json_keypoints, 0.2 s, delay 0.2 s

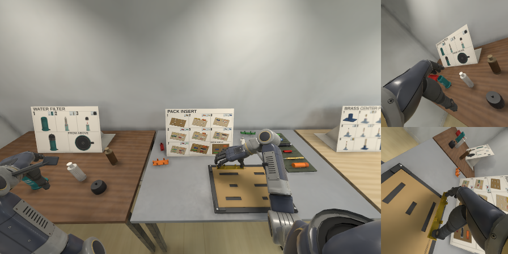R 470 -309 86, 14 -3 -99, 26 97 1, 96, tips 16 -11 121, 21 105 122, 4 117 119, -13 118 115, -28 114 95. L 484 426 254, 33 18 -93, -82 -43 -37, 96, tips 15 12 123, 21 -106 124, 4 -106 125, -13 -107 122, -28 -104 102. Base. Head -13 37. Camera 119 -19 643, 78 -17 -60, -22 -98 0
{"right": {"points": [453.3, -305.2, 204.6, 454.9, -365.0, 85.5, 485.0, -252.9, 86.2], "thumb": [15.6, -11.0, 121.2], "index": [20.5, 105.0, 121.8], "middle": [4.0, 117.2, 118.9], "ring": [-12.7, 118.2, 115.0], "little": [-28.1, 114.0, 95.1]}, "left": {"points": [444.9, 404.4, 365.8, 436.7, 400.6, 232.8, 531.8, 450.9, 276.1], "thumb": [15.0, 12.0, 123.1], "index": [21.1, -105.7, 124.2], "middle": [4.0, -106.2, 125.3], "ring": [-12.6, -106.9, 121.5], "little": [-28.2, -104.4, 102.2]}, "base": [0.0, 0.0, 0.000], "head": [-0.220, 0.643]}

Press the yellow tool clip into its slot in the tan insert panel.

{"right": {"points": [454.1, -311.7, 180.0, 456.0, -371.2, 60.8, 485.3, -259.0, 61.6], "thumb": [14.7, -22.2, 117.3], "index": [20.8, 116.5, 117.6], "middle": [4.1, 116.7, 118.8], "ring": [-12.6, 118.5, 115.0], "little": [-28.1, 114.7, 94.8]}, "left": {"points": [444.6, 404.4, 365.8, 436.5, 400.7, 232.8, 531.6, 451.0, 276.2]}, "base": [-0.2, -0.2, 0.000]}
